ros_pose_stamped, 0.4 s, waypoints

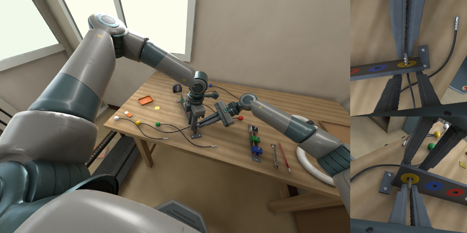R 572 74 46, -33 71 -62, 77 58 26, 7. L 540 115 58, -1 0 -100, -80 -60 1, 30. Camera 130 33 557, 63 28 -72, 40 -92 0
right_pose: {position: {x: 0.5723, y: 0.0745, z: 0.0458}, orientation: {x: -0.351, y: -0.829, z: -0.293, w: 0.321}}
right_gripper: {position: 0.0073}
left_pose: {position: {x: 0.5403, y: 0.1148, z: 0.0581}, orientation: {x: 0.896, y: -0.445, z: -0.003, w: 0.001}}
left_gripper: {position: 0.0297}

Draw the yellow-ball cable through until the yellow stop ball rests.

right_pose: {position: {x: 0.6369, y: 0.0106, z: 0.0467}, orientation: {x: -0.360, y: -0.848, z: -0.280, w: 0.269}}
right_gripper: {position: 0.0000}
left_pose: {position: {x: 0.5376, y: 0.1181, z: 0.0680}, orientation: {x: 0.894, y: -0.448, z: -0.002, w: 0.000}}
